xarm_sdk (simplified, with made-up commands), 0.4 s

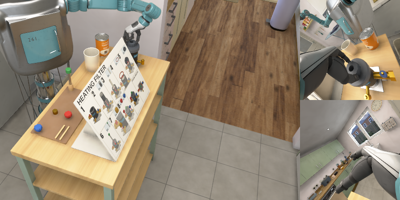R 416 -378 526, 66 75 -6, 75 -65 14, 96, tips 15 -12 123, 21 106 124, 4 106 125. L 379 428 165, 0 0 -100, 33 94 0, 28, tips 14 -17 124, 15 -75 125, 7 -45 63. Base. Camera 1568 -367 1126, -55 45 -70, 57 82 8
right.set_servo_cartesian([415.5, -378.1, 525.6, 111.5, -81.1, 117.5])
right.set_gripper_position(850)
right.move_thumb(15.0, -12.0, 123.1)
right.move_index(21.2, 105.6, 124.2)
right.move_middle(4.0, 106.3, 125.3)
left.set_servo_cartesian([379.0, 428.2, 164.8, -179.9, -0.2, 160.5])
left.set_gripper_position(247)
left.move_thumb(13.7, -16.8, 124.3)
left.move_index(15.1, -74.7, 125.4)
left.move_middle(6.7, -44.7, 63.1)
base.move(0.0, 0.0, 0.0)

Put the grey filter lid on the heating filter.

right.set_servo_cartesian([414.9, -378.3, 525.8, 111.3, -81.1, 117.7])
left.set_servo_cartesian([379.2, 427.0, 166.3, -179.9, 0.2, 178.3])
left.set_gripper_position(289)
left.move_thumb(12.9, -13.5, 124.4)
left.move_index(14.0, -79.0, 125.4)
left.move_middle(6.7, -44.7, 63.0)
base.move(0.0, -0.1, 0.0)
